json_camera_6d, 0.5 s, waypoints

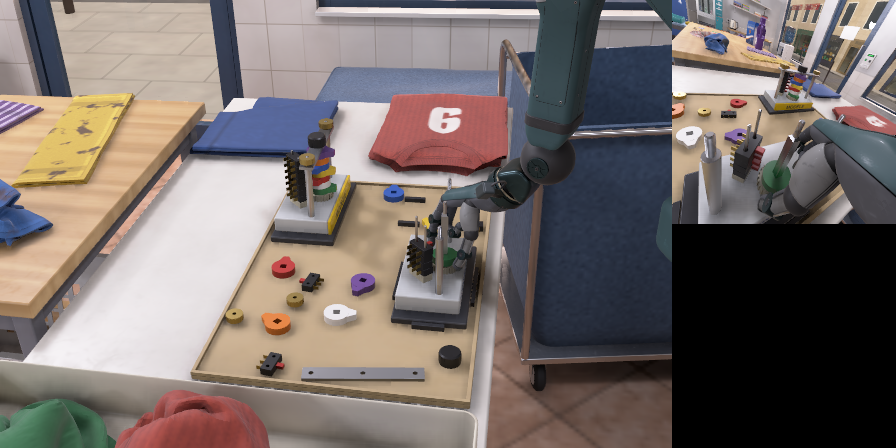R 173 42 1328, -29 90 33, -47 -44 77, 40, tips 15 9 125, 15 84 125, 6 44 74. Base. Camera 805, -5 -86 -52
{"arm": {"position": [0.173, 0.042, 1.328], "rotation": [-0.834, -0.073, -0.547, -0.466, -0.436, 0.770], "gripper": 0.040, "thumb": [0.015, 0.009, 0.125], "index": [0.015, 0.084, 0.125], "middle": [0.006, 0.044, 0.074]}, "base": [0.000, 0.000, 0.000]}

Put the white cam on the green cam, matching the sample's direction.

{"arm": {"position": [0.160, -0.028, 1.281], "rotation": [-0.826, -0.067, -0.560, -0.482, -0.432, 0.762], "gripper": 0.040, "thumb": [0.015, 0.009, 0.125], "index": [0.015, 0.084, 0.125], "middle": [0.007, 0.044, 0.074]}, "base": [0.000, 0.000, 0.000]}
